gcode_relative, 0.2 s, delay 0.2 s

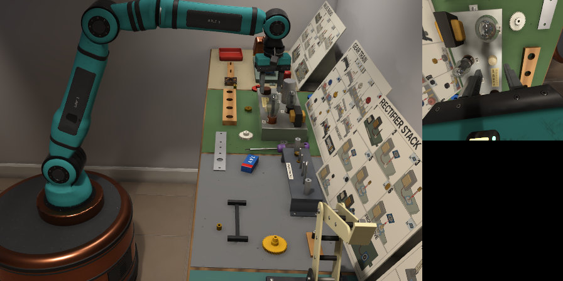R 763 -292 977, 0 0 -100, -98 22 0, 48. Camera 67 -1564 1626, 30 80 -51, 94 -35 1

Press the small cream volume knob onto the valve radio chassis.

G91 G1 X-21.4 Y8.1 Z30.5 A0.0 B0.0 C0.0 S84.4
